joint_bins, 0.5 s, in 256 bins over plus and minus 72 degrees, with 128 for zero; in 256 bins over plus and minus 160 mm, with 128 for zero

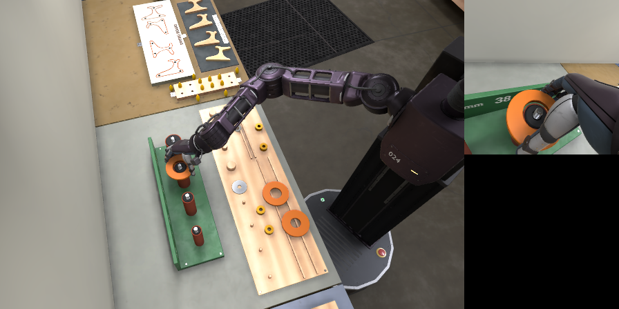R joints 51 66 -52 87 37 -75 98, 545 -472 129, 29 8 -96, 31 -95 2, 81, tips 12 -12 103, 17 86 105, 3 87 105, -10 82 102, -23 83 88. Torso joints 692. Base. Camera 761 17 1028, -35 -39 -85, -75 66 1

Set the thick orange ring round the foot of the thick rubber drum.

127 128 128 127 128 129 128 224 128 128 128 128 128 128 128 128 128 128 128 128 128 128 128 128 128 128 128
